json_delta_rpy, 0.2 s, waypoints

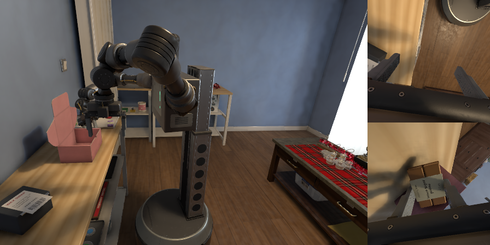R 501 -149 51, -24 76 -60, -83 16 53, 55. L 390 323 243, 0 0 -100, -98 18 0, 110. Base. Camera 353 1072 569, -31 -88 -36, -95 32 5

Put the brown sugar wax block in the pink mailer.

{"right": {"position": {"x": -2.0, "y": -5.9, "z": 8.8}, "rotation": {"roll": -0.4, "pitch": -0.1, "yaw": 0.0}, "grip": 0.41}, "left": {"position": {"x": -0.6, "y": -0.3, "z": 0.1}, "rotation": {"roll": 0.1, "pitch": 0.3, "yaw": -0.3}}, "base": {"forward": 0.0, "left": 0.0, "turn_left": 0.1}}
